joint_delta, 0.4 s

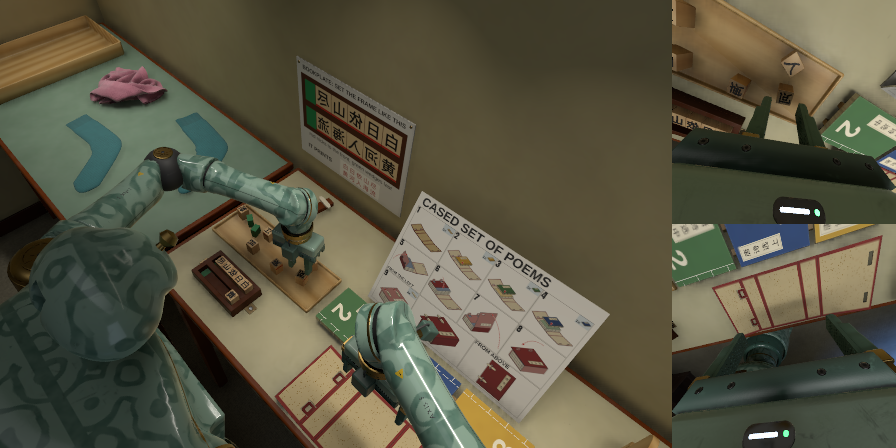R joints 115 59 -87 131 -115 119 -147, 383 -230 215, -1 0 -100, -1 -100 0, 110. L joints 95 31 -92 96 117 -103 114, 519 127 73, -1 0 -100, 29 -96 0, 35. Torso joints 244. Base. Camera 133 -392 994, 45 46 -77, 72 -69 1

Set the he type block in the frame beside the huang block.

L487499499498483510492500 B500500500
